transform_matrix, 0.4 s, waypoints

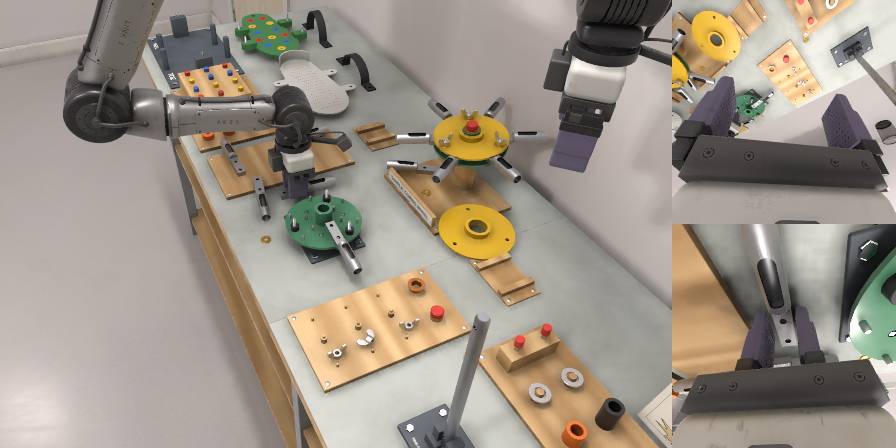R 85 -116 21, 0 -1 -100, 90 -44 0, 26. L 579 -120 375, 0 0 -100, 36 -93 0, 94. Base. Camera 755 -727 756, -49 54 -68, 74 68 0
right matrix: 0.435 0.900 -0.004 0.085 0.900 -0.435 -0.007 -0.116 -0.008 0.000 -1.000 0.021; gripper: 0.026
left matrix: 0.935 0.355 0.000 0.579 0.355 -0.935 -0.003 -0.120 -0.001 0.003 -1.000 0.375; gripper: 0.094
base: 0.000 0.000 0.000

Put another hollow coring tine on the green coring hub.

right matrix: 0.445 0.896 0.003 0.085 0.896 -0.444 -0.013 -0.116 -0.010 0.008 -1.000 0.014; gripper: 0.000
